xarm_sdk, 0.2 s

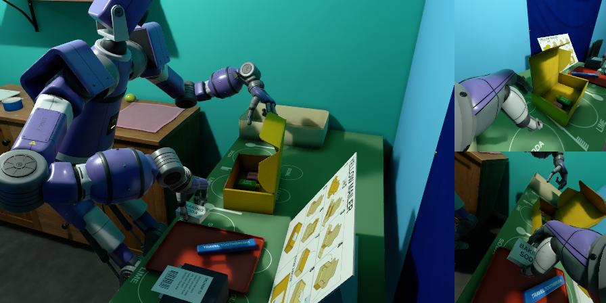R 372 -193 847, 0 0 -100, 25 97 0, 46, tips 15 16 124, 24 77 125, 6 78 125, -10 42 57. L 474 274 920, -10 -52 -85, -87 46 -18, 70, tips 15 -4 124, 24 -89 126, 7 -90 125, -10 -40 66. Base. Camera 679 -955 1461, -23 85 -47, 97 25 -2
right.set_servo_cartesian([372.2, -192.9, 847.0, -179.9, 0.1, 165.3])
right.set_gripper_position(409)
right.move_thumb(14.6, 16.4, 124.3)
right.move_index(23.9, 77.4, 125.3)
right.move_middle(6.3, 77.6, 125.3)
right.move_ring(-10.2, 42.1, 56.7)
left.set_servo_cartesian([474.0, 274.3, 920.4, -168.1, -29.6, -123.6])
left.set_gripper_position(620)
left.move_thumb(15.1, -4.4, 124.1)
left.move_index(23.7, -89.2, 125.5)
left.move_middle(6.5, -89.8, 125.4)
left.move_ring(-9.9, -40.3, 65.8)
base.move(0.0, 0.0, 0.0)

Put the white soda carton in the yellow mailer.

right.set_servo_cartesian([386.1, -178.6, 866.0, -180.0, 0.1, 165.3])
right.set_gripper_position(277)
right.move_thumb(15.1, 30.2, 122.3)
right.move_index(23.5, 69.7, 124.4)
right.move_middle(6.1, 70.7, 123.1)
right.move_ring(-10.1, 41.5, 57.1)
left.set_servo_cartesian([473.9, 274.6, 920.2, -168.1, -29.6, -123.6])
left.set_gripper_position(621)
left.move_thumb(15.2, -4.5, 124.2)
left.move_index(23.7, -89.5, 125.5)
left.move_ring(-9.9, -40.3, 65.9)
base.move(0.0, 0.1, 0.0)
